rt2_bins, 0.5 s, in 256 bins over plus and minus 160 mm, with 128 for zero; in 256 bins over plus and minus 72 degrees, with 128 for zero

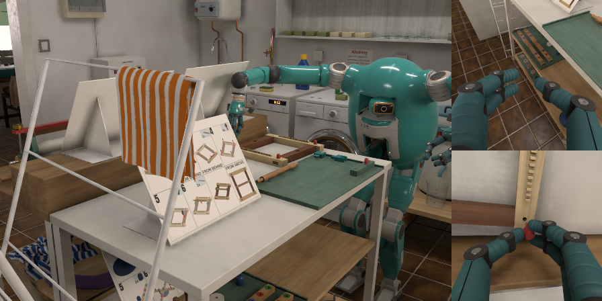R 621 -416 83, 14 2 -99, 98 17 14, 4, tips 0 -11 144, 12 9 146, -12 11 145. L 622 395 152, 71 -38 -59, -48 -88 -1, 20, tips 0 19 145, 12 -18 146, -12 -18 146. Base. Camera 2057 804 577, -72 -64 -29, -66 75 0

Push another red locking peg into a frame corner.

0 127 130 124 129 130 128 255 128 128 128 128 128 128 128 128 128 128 128 128 128 128 128 214 128 128 128 128 128 128 128 128 128 128 128 128
